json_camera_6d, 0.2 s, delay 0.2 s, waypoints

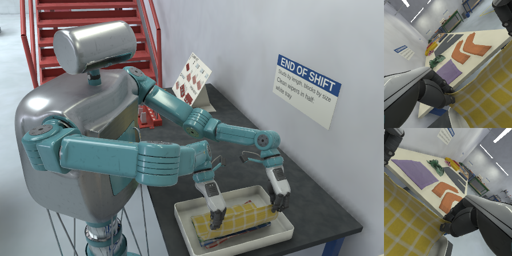R 72 291 916, 1 91 42, 34 39 -86, 0, tips 16 39 125, 22 50 126, 3 47 125. L 272 261 980, 1 91 42, -34 -39 86, 0, tips 14 -41 124, 23 -48 125, 4 -47 126. Base. Camera 834, 2 -87 -49
{"right": {"position": [0.072, 0.291, 0.916], "rotation": [0.940, -0.151, 0.306, 0.341, 0.389, -0.856], "gripper": 0.000, "thumb": [0.016, 0.039, 0.125], "index": [0.022, 0.050, 0.126], "middle": [0.003, 0.047, 0.125]}, "left": {"position": [0.272, 0.261, 0.980], "rotation": [-0.941, 0.151, -0.302, -0.337, -0.389, 0.857], "gripper": 0.000, "thumb": [0.014, -0.041, 0.124], "index": [0.023, -0.048, 0.125], "middle": [0.004, -0.047, 0.126]}, "base": [0.000, 0.000, 0.000]}

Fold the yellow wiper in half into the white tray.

{"right": {"position": [0.070, 0.288, 0.919], "rotation": [0.940, -0.149, 0.307, 0.341, 0.378, -0.861], "gripper": 0.000, "thumb": [0.017, 0.058, 0.118], "index": [0.020, 0.037, 0.121], "middle": [0.004, 0.042, 0.123]}, "left": {"position": [0.270, 0.257, 0.983], "rotation": [-0.941, 0.146, -0.304, -0.337, -0.384, 0.859], "gripper": 0.000, "thumb": [0.016, -0.058, 0.117], "index": [0.020, -0.036, 0.120], "middle": [0.005, -0.041, 0.122]}, "base": [0.000, 0.000, 0.000]}
